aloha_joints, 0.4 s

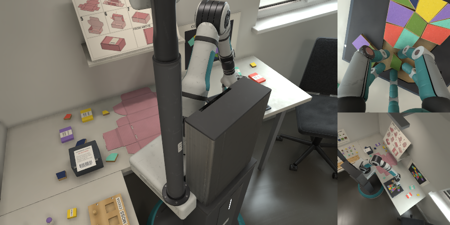R joints 69 30 111 -24 37 -88, 189 -503 838, -20 -16 -97, 75 61 -26, 37, tips 0 -27 147, 26 -8 147, 15 22 147, -16 21 147, -25 -8 146. Torso joints 619. Base. Camera -348 437 1688, 56 -48 -68, -69 -72 -6
[1.202, 0.526, 1.938, -0.425, 0.640, -1.544, 0.23, 0.000, -0.027, 0.147, 0.026, -0.008, 0.147, 0.015, 0.022, 0.147, -0.016, 0.021, 0.147, -0.025, -0.008, 0.146, 0.619, 0.000, 0.000, 0.000]

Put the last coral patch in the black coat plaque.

[1.216, 0.532, 1.927, -0.443, 0.639, -1.542, 0.23, 0.000, -0.027, 0.147, 0.026, -0.009, 0.147, 0.016, 0.022, 0.147, -0.015, 0.021, 0.147, -0.025, -0.008, 0.146, 0.619, 0.000, 0.000, 0.000]
